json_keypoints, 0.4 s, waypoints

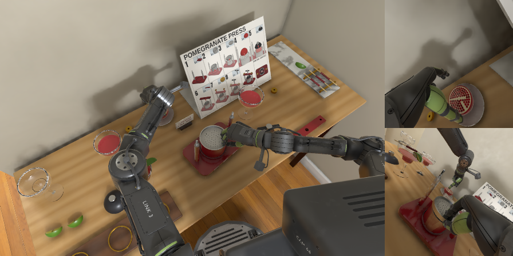R 440 -49 101, 27 23 -93, 72 59 35, 0, tips 15 38 124, 23 52 125, 7 53 125, -10 43 56, -22 41 51. L 720 154 88, 10 2 -99, -96 -27 -11, 96, tips 15 12 123, 24 -106 124, 6 -107 125, -10 -40 66, -22 -39 59. Base. Camera 96 190 915, 48 -15 -87, -33 -94 -2
{"right": {"points": [407.7, -76.9, 213.1, 432.8, -55.0, 97.4, 447.2, -43.2, 104.5], "thumb": [15.4, 38.4, 124.3], "index": [23.2, 51.5, 125.4], "middle": [6.9, 53.3, 125.0], "ring": [-10.0, 43.1, 55.7], "little": [-21.8, 41.4, 50.8]}, "left": {"points": [707.8, 151.4, 206.9, 664.8, 138.3, 81.4, 776.0, 169.2, 93.7], "thumb": [14.9, 12.2, 122.9], "index": [24.1, -105.7, 124.1], "middle": [6.4, -106.6, 125.1], "ring": [-9.7, -40.3, 66.0], "little": [-21.7, -38.6, 59.4]}, "base": [0.0, 0.0, 0.000]}

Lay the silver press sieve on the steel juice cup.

{"right": {"points": [400.8, -81.3, 203.6, 431.3, -55.5, 90.0, 445.5, -43.7, 98.3], "thumb": [19.5, 58.4, 116.3], "index": [20.1, 38.4, 119.6], "middle": [5.2, 43.2, 119.9], "ring": [-10.2, 43.4, 55.5], "little": [-21.2, 41.0, 51.7]}, "left": {"points": [707.8, 151.3, 206.7, 664.8, 138.2, 81.2, 775.9, 169.1, 93.5], "thumb": [15.5, 12.4, 122.9], "middle": [6.4, -106.8, 125.0], "ring": [-9.7, -40.4, 65.4], "little": [-21.5, -38.6, 59.4]}}
